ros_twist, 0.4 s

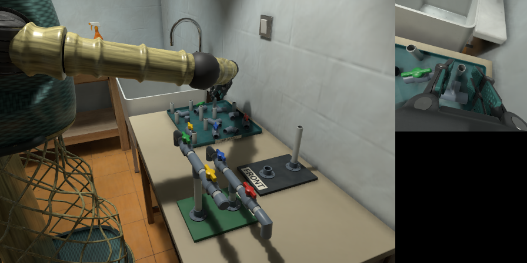R 862 275 97, 2 64 -77, 100 -4 -1, 41. Base. Camera 278 -1031 653, 30 82 -48, 94 -35 -2

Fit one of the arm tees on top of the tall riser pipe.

twist: {linear: {x: 0.002, y: -0.004, z: -0.089}, angular: {x: 0.00, y: -0.03, z: 0.00}}
gripper: {position: 0.041}
cmd_vel: {linear: {x: 0.000, y: 0.000}, angular: {z: 0.000}}
